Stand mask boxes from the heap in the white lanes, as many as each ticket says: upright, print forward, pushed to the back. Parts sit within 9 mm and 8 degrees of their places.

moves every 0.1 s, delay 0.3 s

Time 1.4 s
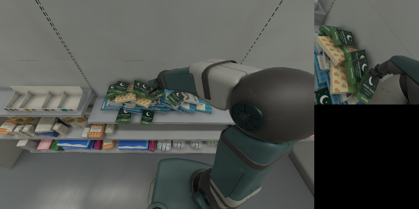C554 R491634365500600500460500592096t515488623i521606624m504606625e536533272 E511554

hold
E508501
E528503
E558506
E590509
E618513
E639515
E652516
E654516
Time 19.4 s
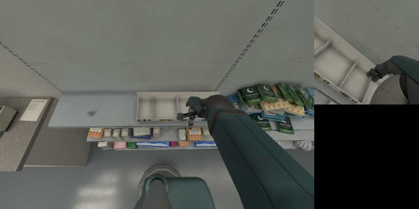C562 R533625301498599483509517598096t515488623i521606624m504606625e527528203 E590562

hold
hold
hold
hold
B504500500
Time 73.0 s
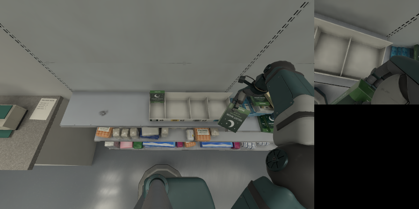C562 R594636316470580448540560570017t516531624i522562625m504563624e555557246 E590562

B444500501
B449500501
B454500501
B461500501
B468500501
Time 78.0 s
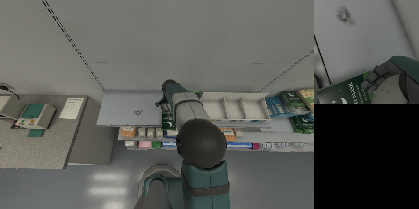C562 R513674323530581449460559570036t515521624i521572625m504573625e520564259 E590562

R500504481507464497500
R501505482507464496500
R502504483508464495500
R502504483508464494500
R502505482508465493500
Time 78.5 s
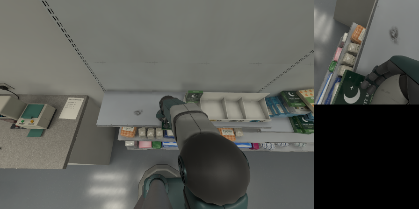C562 R514676310556583495422554532036t515521624i521572625m504573625e518550247 E590562

R503506482508465492500
R504506483509465491500
R504506483509466490500
R504508484509466489500
R505511485510466488500
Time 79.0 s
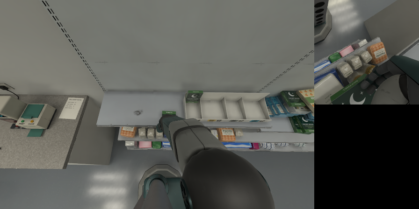C562 R515678303551573546423563487036t515521624i521572625m504573625e517545241 E590562

R506513487510467487500
R507515489510468486500
R507516491510470485500
R507517493509473485500
R505518498507479488500
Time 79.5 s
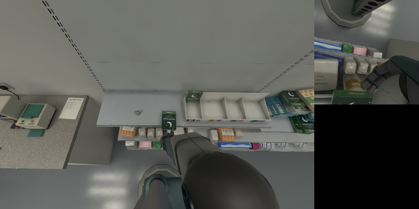C562 R516682297527554580452579462036t515521624i521572625m504573625e518546242 E590562

R504518503505486491500
R503512504503493495500
hold
hold
R500499499500500500500
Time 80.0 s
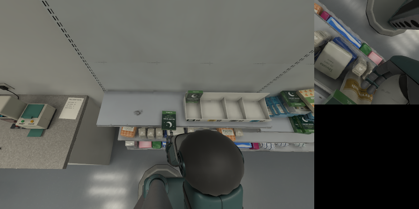C562 R518692295498538593492592462036t515521624i521572625m504573625e518557253 E590562

R499500501
R498499509
R496498517
R497498521
R499499521
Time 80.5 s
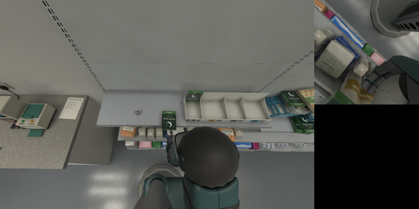C562 R518692296497537593492593463036t515521624i521572625m504573625e518557254 E590562

R500500520
R501500517
R501500510500501500500
hold
hold
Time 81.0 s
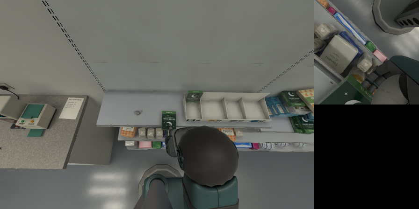C562 R517691307498537593492593463036t515521624i521572625m504573625e519558254 E590562

hold
hold
R499500500
R498500499
hold
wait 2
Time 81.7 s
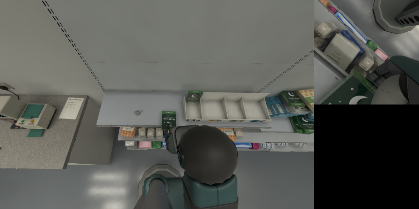C562 R517692309498537593492592463036t515521624i521572625m504572625e519558254 E590562

Rt500504500i500496500m500495500
hold
Rt500504500i500496500m500495500
Rt500504500i500496500m500499500
Rt500504500i500495500
R500499500t500504500i500496500
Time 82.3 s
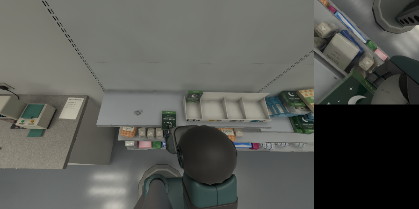C562 R517692309498537593492592463030t515524624i521569625m504569626e519558254 E590562

Rt500504500i500501500
Rt500504500i500501500
Rt501507498i500493498m500496499
Rt501516495i499485496m500492498
Rt502523491i499481493m500490496
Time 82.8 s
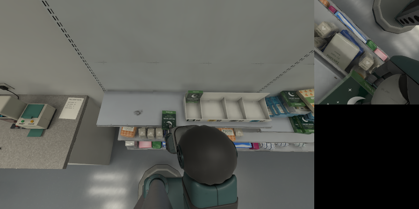C562 R517691309498537593492592463023t515530625i521567626m504569626e519558254 E590562

R500500500500500500500i499483494
R500491499496501500500t503524491i499483494m501491497
R501475498488504501500m501492497
R500466498483511504500
R498469500483522508500
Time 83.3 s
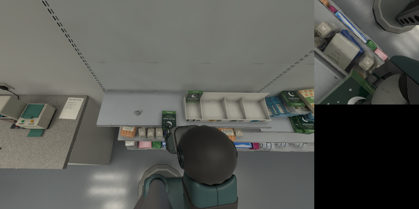C562 R517690309498539592492592461018t515532624i521563625m504565625e519557253 E590562

R497475503484531509500
R497479506484535509500
R497481506486537507500
R497482506488538506500
R497482505491538505500
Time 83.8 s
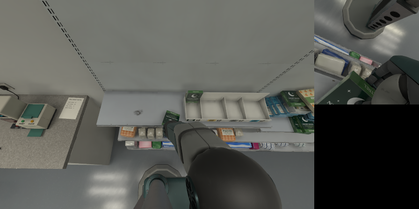C562 R517676308526566570460574446017t515531624i521562625m504564624e519546242 E590562

R497483505494538504500
R498483506497538504500
R499483506499539504500
R500484505500539504500
R500484505500539504500
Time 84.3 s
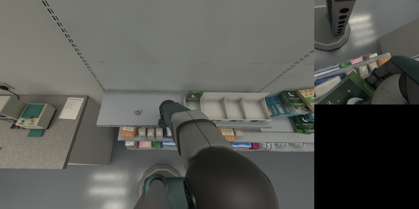C562 R517667310555578529424561479017t515531624i521562625m504564624e518546242 E590562

R501484505500539504500
R501484505502539505500
R502484504506538506500
R502484502510536507500
R503485500514535509500m500494499
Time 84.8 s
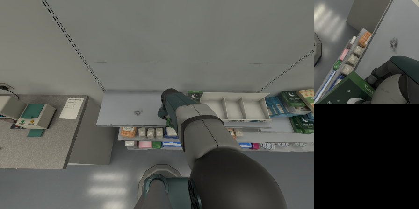C562 R517660311556582490423556532017t515531624i521562625m504564624e520546241 E590562

R503485500518533511500
R503485500519531512500
R503485499519530514500
R503487499519529516500
R503488499518526517500
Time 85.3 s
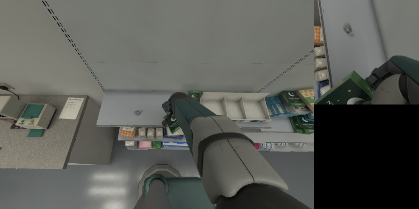C562 R517651312526595484460526588017t515531624i521562625m504564625e524537229 E590562

R503490499514519513500
R502495499507509507500
hold
hold
hold
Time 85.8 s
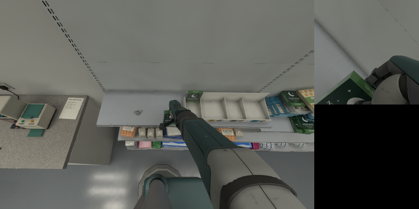C562 R517646312500600506495494600017t515531624i521562625m504564625e525532219 E590562

B504500500
B516500498
B531500495
B539500493
B536500493
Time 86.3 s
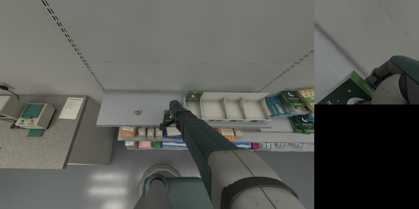C562 R518646312500600506495494600017t515531624i521562625m504564625e527532219 E590562

B524500495
hold
hold
hold
hold
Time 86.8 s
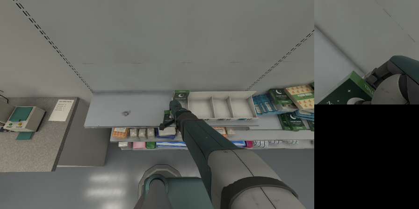C562 R517646312499600506495494600017t515531624i521562625m504564625e524532219 E590562

hold
hold
hold
hold
hold
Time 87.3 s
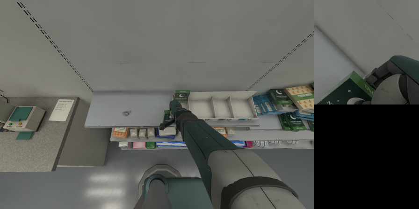C562 R517646312500600506495494600017t515531624i521562625m504564625e525532219 E590562

hold
R509501512505502500500
R519503525509503499500
R528505536513504498500
R532505541515505498500
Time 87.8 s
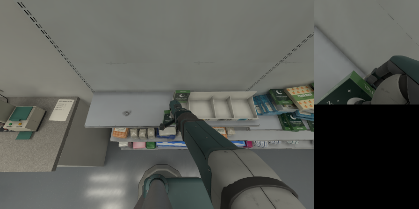C562 R518646313500600507495493600017t515531624i521562625m504564625e525532219 E590562

R531505539515505498500
R528504534514504498500
R523503528511503498500
R518503522509502498500
R511502512
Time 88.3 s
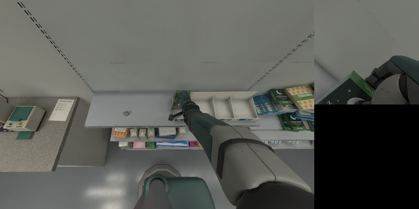C562 R532649333504595530503470595017t515531624i521562625m504564625e529539232 E590562

hold
hold
R500499499501500500500
hold
hold
